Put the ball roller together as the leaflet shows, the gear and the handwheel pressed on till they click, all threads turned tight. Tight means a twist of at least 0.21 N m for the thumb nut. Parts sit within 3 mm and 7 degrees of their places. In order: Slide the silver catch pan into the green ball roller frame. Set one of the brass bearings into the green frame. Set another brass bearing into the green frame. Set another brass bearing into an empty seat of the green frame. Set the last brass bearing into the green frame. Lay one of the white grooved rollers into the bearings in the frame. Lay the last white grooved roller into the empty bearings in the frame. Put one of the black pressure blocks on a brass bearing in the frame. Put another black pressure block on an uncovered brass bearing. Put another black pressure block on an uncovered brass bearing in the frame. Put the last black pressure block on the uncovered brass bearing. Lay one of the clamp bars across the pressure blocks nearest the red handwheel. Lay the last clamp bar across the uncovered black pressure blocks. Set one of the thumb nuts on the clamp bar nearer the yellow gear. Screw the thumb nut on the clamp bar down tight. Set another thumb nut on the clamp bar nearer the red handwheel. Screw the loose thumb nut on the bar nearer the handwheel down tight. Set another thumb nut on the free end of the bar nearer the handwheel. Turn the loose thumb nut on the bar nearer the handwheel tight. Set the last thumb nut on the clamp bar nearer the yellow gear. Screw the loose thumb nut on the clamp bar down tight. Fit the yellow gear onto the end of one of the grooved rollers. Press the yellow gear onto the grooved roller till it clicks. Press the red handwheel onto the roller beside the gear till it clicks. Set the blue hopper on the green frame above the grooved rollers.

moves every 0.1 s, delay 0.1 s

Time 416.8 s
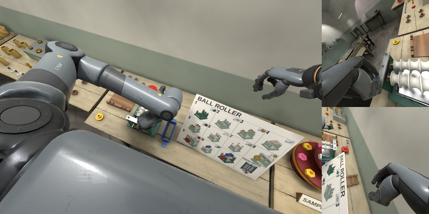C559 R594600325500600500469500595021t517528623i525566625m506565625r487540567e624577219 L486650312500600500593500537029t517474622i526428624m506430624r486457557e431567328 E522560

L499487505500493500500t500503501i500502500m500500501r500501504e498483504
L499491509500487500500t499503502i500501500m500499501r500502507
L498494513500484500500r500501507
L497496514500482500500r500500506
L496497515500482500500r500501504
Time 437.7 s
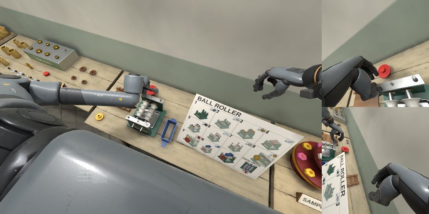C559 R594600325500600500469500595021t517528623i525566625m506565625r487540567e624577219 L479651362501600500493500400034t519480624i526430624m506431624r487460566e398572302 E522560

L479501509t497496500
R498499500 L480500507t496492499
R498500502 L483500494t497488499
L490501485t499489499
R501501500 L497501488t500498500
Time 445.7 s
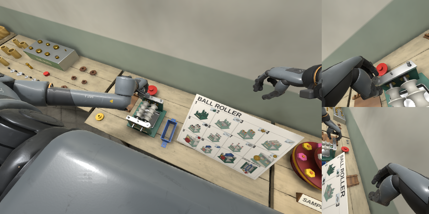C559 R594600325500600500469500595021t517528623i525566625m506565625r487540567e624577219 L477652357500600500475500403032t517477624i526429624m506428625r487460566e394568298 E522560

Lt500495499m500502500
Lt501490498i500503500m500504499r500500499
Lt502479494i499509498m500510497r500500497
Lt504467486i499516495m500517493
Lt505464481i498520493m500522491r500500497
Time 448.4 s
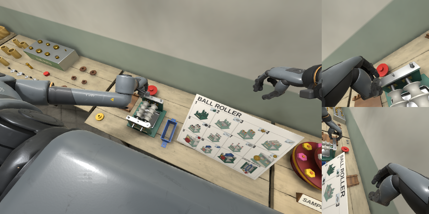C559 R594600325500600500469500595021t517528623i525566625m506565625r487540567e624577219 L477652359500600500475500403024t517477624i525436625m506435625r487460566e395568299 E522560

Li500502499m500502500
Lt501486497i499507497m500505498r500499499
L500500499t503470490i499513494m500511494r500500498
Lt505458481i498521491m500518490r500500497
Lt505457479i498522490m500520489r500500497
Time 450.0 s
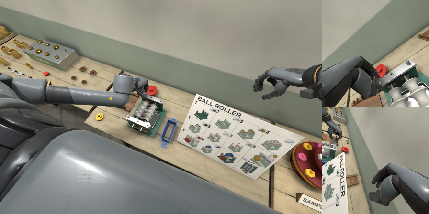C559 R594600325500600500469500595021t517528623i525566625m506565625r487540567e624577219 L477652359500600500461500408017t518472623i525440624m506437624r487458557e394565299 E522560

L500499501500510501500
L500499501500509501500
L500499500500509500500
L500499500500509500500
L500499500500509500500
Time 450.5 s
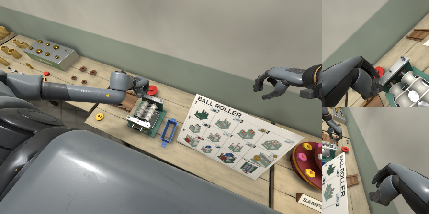C559 R594600325500600500469500595021t517528623i525566625m506565625r487540567e624577219 L477652359500600500446500416017t519472623i525440624m506438624r487458557e393562299 E522560

L500499500500509500500t501458479r500499499
L500499501500508500500
L500500501500506500500
L500500500500505500500
L500500501500504500500
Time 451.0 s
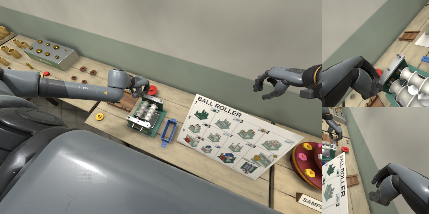C559 R594600325500600500469500595021t517528623i525566625m506565625r487540567e624577219 L477652359500600500435500424017t520472623i525440624m506438624r486457556e393560301 E522560

L500500501500503500500
L500500500500503500500
L500500501500504500500t500458480i498522491
L500500501500504500500
L500500500500503500500
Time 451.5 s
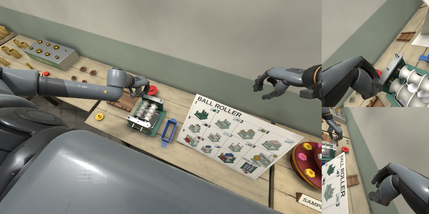C559 R594600325500600500469500595021t517528623i525566625m506565625r487540567e624577219 L477652359500600500431500428017t519472623i525440625m506438624r486457556e394559301 E522560

L500500501500503500500t499458479
L500500501500504500500
L500500501500504500500
L500500501500504501500
L499500501500505501500
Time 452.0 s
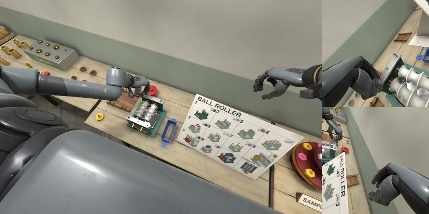C559 R594600325500600500469500595021t517528623i525566625m506565625r487540567e624577219 L477652359500600500428500431017t518472623i525440625m506438624r486457556e394558302 E522560

L499500501500507500500
L499500501500507500500
L500500501500505500500
L500500501500504500500
L500500501500504501500
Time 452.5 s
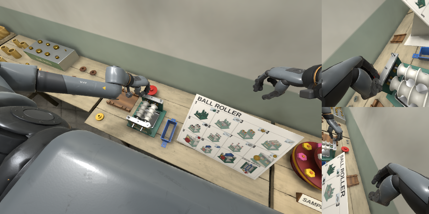C559 R594600325500600500469500595021t517528623i525566625m506565625r487540567e624577219 L477652359501600500422501438017t518472623i525440625m506438624r486457556e394555303 E522560

L500500501500504501500
L499500501500504500500t499458479
L499500501499503500500
L500500501500503500500
L500500501500504500500
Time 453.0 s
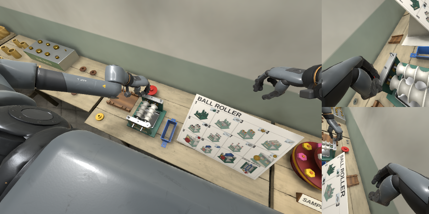C559 R594600325500600500469500595021t517528623i525566625m506565625r487540567e624577219 L477652359500600500419500441018t515473623i525440625m506438624r486457556e395554304 E522560

L500500501500504501500
L500500501500504501500
L500500500500504500500
L500500500500505500500
L500501500500507500500
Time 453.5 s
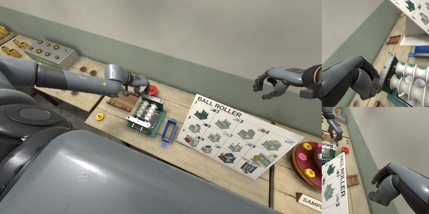C559 R594600325500600500469500595021t517528623i525566625m506565625r487540567e624577219 L477652359500600500416501446018t514472623i525439625m506438624r486457556e396552305 E522560

L500501500500507501500
L501500500499506501500
L501501500499505500500t504458480i498523490
L500500500500499500500
L500500500
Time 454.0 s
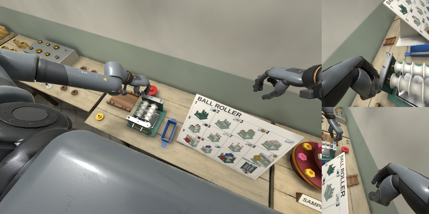C559 R594600325500600500469500595021t517528623i525566625m506565625r487540567e624577219 L477652359501600500412500452018t514472623i525439625m506438624r486457556e397550306 E522560

hold
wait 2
Lt502471489i499515494m500514493
Lt500493499i500504499m500504499
Lt500501500i500499500m500499500
Lt500501500i500499500
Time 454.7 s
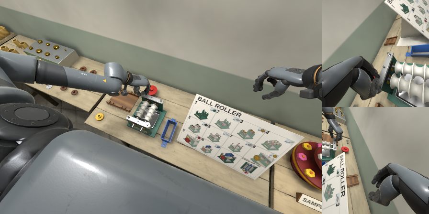C559 R594600325500600500469500595021t517528623i525566625m506565625r487540567e624577219 L477652359500600500413500451020t515474623i525439625m506438625r486457556e397550306 E522560

Lt499501499i500498500m500498500
Lt499501500i500498500m500498500
Lt500504500i501492500m500493500r500501502
Lt501504500i501491499m500491500r500502506
Lt502501500i501494499m500495500r500503507
Lr500502506
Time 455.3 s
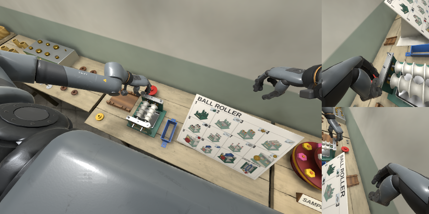C559 R594600325500600500469500595021t517528623i525566625m506565625r487540567e624577219 L477652359500600500413500452034t515479623i526429624m506428625r487459561e397550306 E522560

L500500500500498500500t501498500m500501500r500500505
L500500500500494500500i500501500
L499500500501490500500
L499499500501488500500r500500501
L500499500500489500500
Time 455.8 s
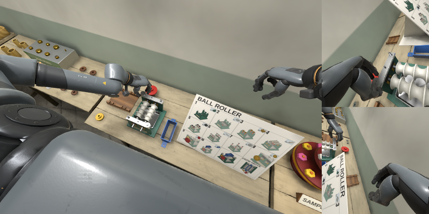C559 R594600325500600500469500595021t517528623i525566625m506565625r487540567e624577219 L476652359500600500420500440032t516477623i526430624m506429625r487459566e395554303 E522560

L501500500500494500500
L501501500
hold
hold
Lt501498500i500502500m500502500
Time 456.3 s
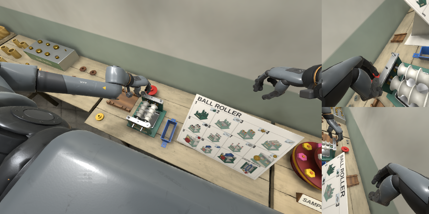C559 R594600325500600500469500595021t517528623i525566625m506565625r487540567e624577219 L477652359500600500423500436032t516477623i526430624m506429625r487460566e394556302 E522560

Lt501495499i500501500m500503499
Lt501500500i500499500m500501500
Lt500497500i500501500m500502500
L500500500t501488498i500506499m500505499r500500498
Lt502479495i499510498m500510497r500500497
Lt502476492i499511497m500510496
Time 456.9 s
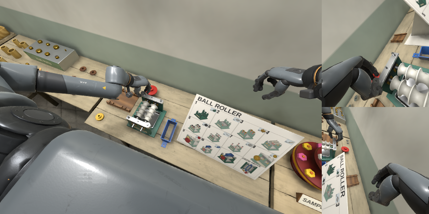C559 R594600325500600500469500595021t517528623i525566625m506565625r487540567e624577219 L476652359500600500423500436021t517472623i525435624m506434624r487460565e394556302 E522560

Lt504465484i499515495m500516493r500500497
Lt505462481i499517493m500518491r500500497
Lt505461480i498520493m500521490
Lr500500497
hold
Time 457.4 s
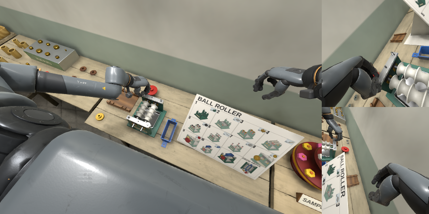C559 R594600325500600500469500595021t517528623i525566625m506565625r487540567e624577219 L476652358500600500423500436018t518470622i525437623m506435623r487460561e394556302 E522560

Lr500499497
L500500500
hold
Lr500499498
hold
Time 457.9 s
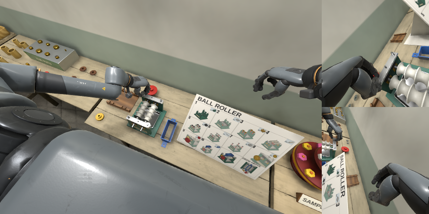C559 R594600325500600500469500595021t517528623i525566625m506565625r487540567e624577219 L476652358500600500423500436017t518469622i525437624m506435624r487458557e394556302 E522560

L500500500
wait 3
Lt503466485i499516494m500518492r500499500
Lt501485495i499507498m500508497
Lt500501500i500499500m500500501r500501500
Lt500501500i500499500m500499500r500501500
Lt500501500i500498500m500498500
Lt500501499i500498500m500498499
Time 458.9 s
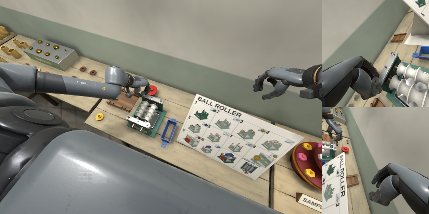C559 R594600325500600500469500595021t517528623i525566625m506565625r487540567e624577219 L476652358500600500423500436024t518473623i525433624m506432624r487458556e394556302 E522560

Lt500502500i500497500m500497500
Lt500502500m500498500
Li500499500r500500501
L500500501t500502500r500501505
L501499503t499501501i500499501m500501501r500502510
Lt500498500m500501500
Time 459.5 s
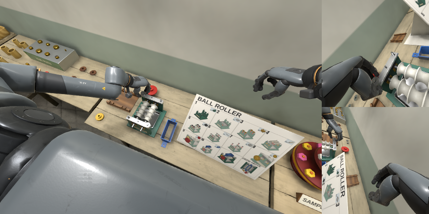C559 R594600325500600500469500595021t517528623i525566625m506565625r487540567e624577219 L476652359500600500423500436028t517475623i525432624m506430624r487459561e394556302 E522560

Lt499501501
Lt500499500i500501500m500501500
Lt500501500i500502499
Li499506500m500504500
Lm500505500
Lm500505500
L500500500500499500500i500501500m500505500
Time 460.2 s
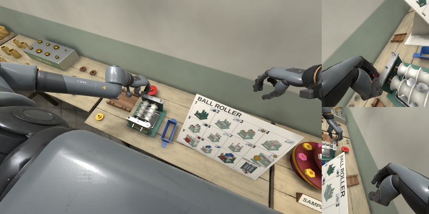C559 R594600325500600500469500595021t517528623i525566625m506565625r487540567e624577219 L476652359500600500423500436025t517476623i525435625m506435624r487460566e394556302 E522560

Lm500505500
L499500500t501487498i499508498m500505498r500500499
Lt503470490i499516494m500513493r500500498
Lt505457480i498523490m500520488r500500497
Lt505462483i498520491m500518490r500500497
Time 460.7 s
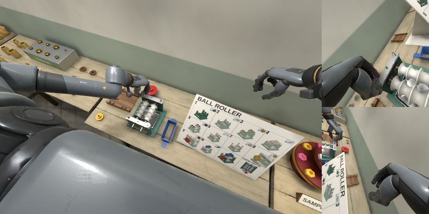C559 R594600325500600500469500595021t517528623i525566625m506565625r487540567e624577219 L476652359500600500423500436019t516473623i525438624m506438624r487460564e394556302 E522560

Lt506460481i498522491m500520490r500500497
Lr500500497
Lr500500497
Lr500500497
L500500500500505500500
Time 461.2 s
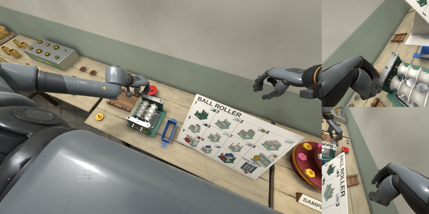C559 R594600325500600500469500595021t517528623i525566625m506565625r487540567e624577219 L476652359500600500423500436018t516472623i525438624m506438624r487460560e394556302 E522560

L500500500500511500500r500499498
L500500500500513500500
L500500500499513501500
L500500499499512501500i498523490m500519490r500499499
L500500499500510500500
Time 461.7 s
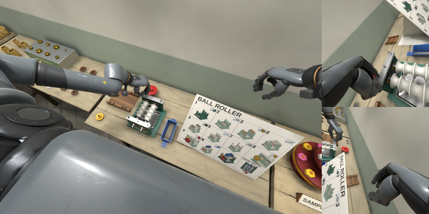C559 R594600325500600500469500595021t517528623i525566625m506565625r487540567e624577219 L476652359500600500412500452018t519472623i525437625m506439624r487459558e397549307 E522560

L500500499500509500500
L500500498500508500500r500499499
L500500498499508500500
L500500498499509501500
L500500498500507501500t499462481
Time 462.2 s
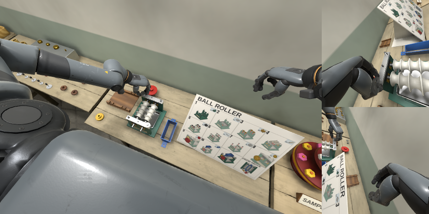C559 R594600325500600500469500595021t517528623i525566625m506565625r487540567e624577219 L476652359500600500406500466017t522471623i525437625m506440624r486458557e402543312 E522560

L500500498500505501500
L500500498500504500500
L500500498500504500500
L500500497500504501500
L501500497499504501500t497462481i498525489m500517491e503499503
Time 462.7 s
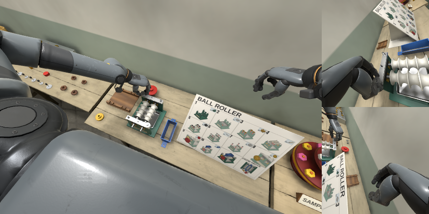C559 R594600325500600500469500595021t517528623i525566625m506565625r487540567e624577219 L476652359500600501404500473017t522471623i525436625m506440624r486457556e402543313 E522560

L501500497499504500500
L500500497500504500500
R500499499 L500499499500500500500t496462481m500516491
hold
hold
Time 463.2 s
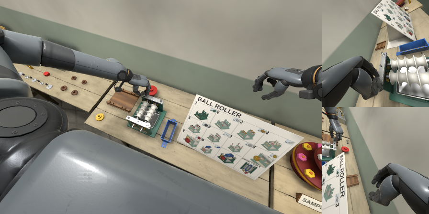C559 R594600325500600500469500595021t517528623i525566625m506565625r487540567e624577219 L476653359500600500403500475017t522471623i525436625m506440624r486457556e403543313 E522560

Lt495462481
hold
hold
L500500499t498471489i499519493m500513494
Lt499489497i500507498m500505498
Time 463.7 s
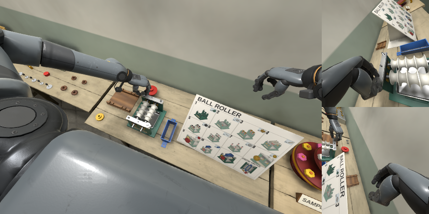C559 R594600325500600500469500595021t517528623i525566625m506565625r487540567e624577219 L476653359500600500403500475017t519471623i525436625m506439624r486457556e403543313 E522560

Lt501500500i500499500m500500499
Lt501501500i500499500m500499500
Lt501501500i500498500m500498500
Lt500502500i500498500m500498500
Lt499505500i501495500m500494500r500501502
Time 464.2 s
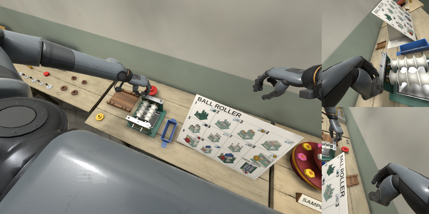C559 R594600325500600500469500595021t517528623i525566625m506565625r487540567e624577219 L476653359500600500403500475023t521474623i525433625m506436624r486457556e403543313 E522560

Lt498505500i501494500m500493500r500501505
L500497500t497502500m500492500r500501505
L500491501i500496499m500497500r500501505
L499488505500497500500i500499500r500501505
L497493510500492500500i500501500r500501505
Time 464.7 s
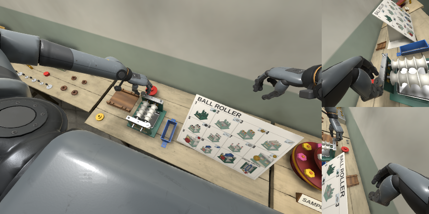C559 R594600325500600500469500595021t517528623i525566625m506565625r487540567e624577219 L476650360500600500403500474033t518478623i526427624m506428624r487459563e402541312 E522560

L494499514500488500500
L493504518501484500500t499500501
L493507520501482500500t499501501m500499501
L493509520500482500500
L492508521501481500500t500501500i500499500
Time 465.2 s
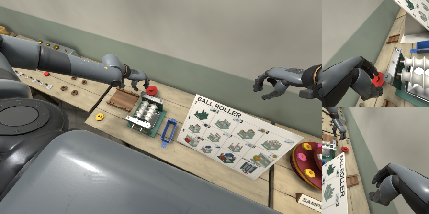C559 R594600325500600500469500595021t517528623i525566625m506565625r487540567e624577219 L472652371499600500417499445034t517478624i526429625m506428625r487460567e401547311 E522560

L492508521501481500500
L491508521501481499500m500499500
L492507521501481499500t500501500i500499500
L492508520501481500500i500499500
L493508520501482500500
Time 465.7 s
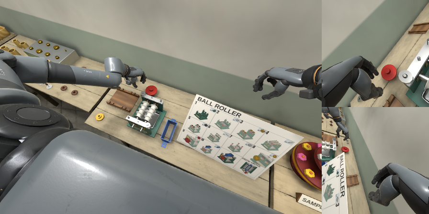C559 R594600325500600500469500595021t517528623i525566625m506565625r487540567e624577219 L467657382499600500442500419036t517479624i526427625m506427625r487460567e399560308 E522560

L493508520501482500500t500501500i500499500m500499500
L493508520500481500500
L493508520500481500500t500501500i500499500
L493507520501482500500t500501500
L493507520501482500500t500501500i500499500m500499500
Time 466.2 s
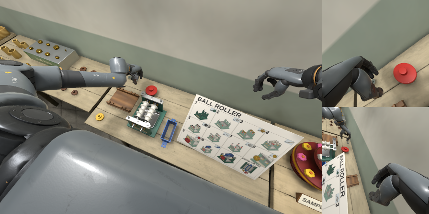C559 R594600325500600500469500595021t517528623i525566625m506565625r487540567e624577219 L463661393500600500473500404038t517480624i526426625m506426625r487460567e403570309 E522560

L493508520501482500500t500501500
L493508520501482500500t500502500i500499500
L493508520501482500500t500501500
L493507520500482500500t500501500i500499500m500499500
L493507519500482500500
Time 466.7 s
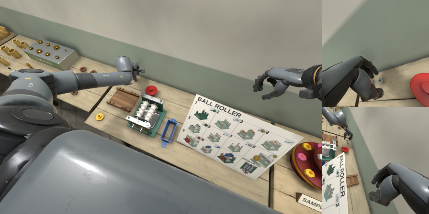C559 R594600325500600500469500595021t517528623i525566625m506565625r487540567e624577219 L459665403500600500504500400040t516481624i526425625m506425625r487460567e411579312 E522560

L493508519501482500500t500501500i500499500
L493509519501482500500
L494510515500485500500e523509509
L497512509500491501500e518506506
L499511504501496501500
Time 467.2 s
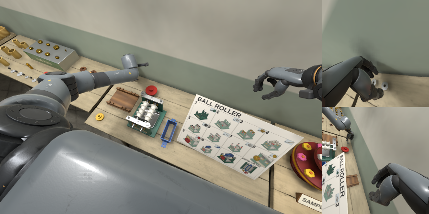C559 R594600325500600500469500595021t517528623i525566625m506565625r487540567e624577219 L456671411500600499533500405042t516482624i526424625m506424625r487460567e423585316 E522560

L500506501
hold
L499500499500500500500
hold
hold
hold
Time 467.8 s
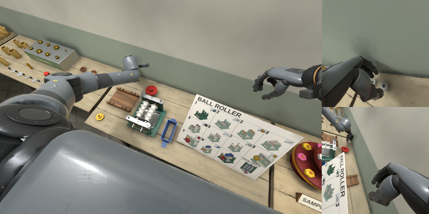C559 R594600325500600500469500595021t517528623i525566625m506565625r487540567e624577219 L455673412500600500534500406042t516482624i526424625m506424625r487460567e424586316 E522560

L501509499500499500500
L502519499t500499500i500501500m500501500
L501522499
L500520500t500497500i500503500m500503500
L500515500t501496499m500503499
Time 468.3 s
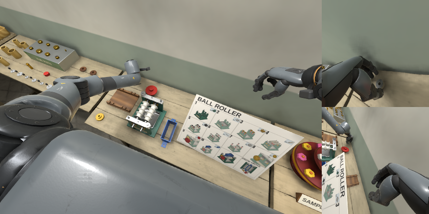C559 R594600325500600500469500595021t517528623i525566625m506565625r487540567e624577219 L456682411500600500535500406038t516481624i526426625m506426625r487460567e430591315 E522560

L500509500t500498500
L500504500
hold
hold
Lt500497500i500503500m500502501
Lt500495500i499505500m500504501
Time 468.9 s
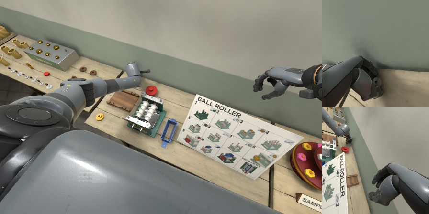C559 R594600325500600500469500595021t517528623i525566625m506565625r487540567e624577219 L456684411500600500535500406033t517478624i526428625m506429625r487460567e432592315 E522560

Lt500495500i499505500m500504500
Lt500495500i499506500m500506500
Lt500495500i499506500m500506500
Li499506500m500505500
Lt500498499i500502499m500501499
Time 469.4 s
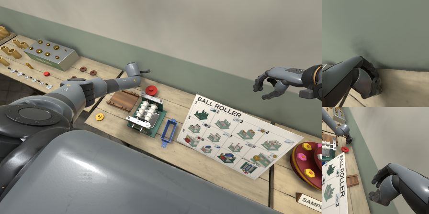C559 R594600325500600500469500595021t517528623i525566625m506565625r487540567e624577219 L456684411500600500535500406022t516474624i525436625m506435625r487460567e432592315 E522560

Lt501493498i500503499m500502498r500500499
Lt502487496i500504498m500504497r500500497
Lt502486496i500506498m500506498
Li499507498r500500497
Lt501488497r500500497
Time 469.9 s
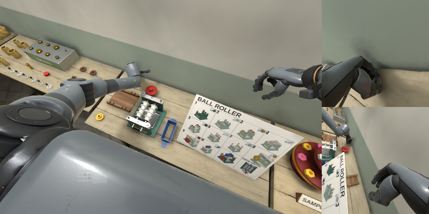C559 R594600325500600500469500595021t517528623i525566625m506565625r487540567e624577219 L456684411500600500535500406020t517471623i525435625m506435624r487460563e432592315 E522560

Lr500500497
Lr500500497
hold
L500498500r500499497
L501491499
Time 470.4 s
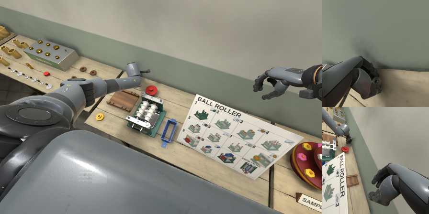C559 R594600325500600500469500595021t517528623i525566625m506565625r487540567e624577219 L456683411500600500535500406020t516472623i525435625m506435624r487459559e432592315 E522560

L502483496500501500500
L507476489500505499500r500499498
L513472480500509500500e467483495
L517469472500511500500e466480494
L521468468499512500500e469480493
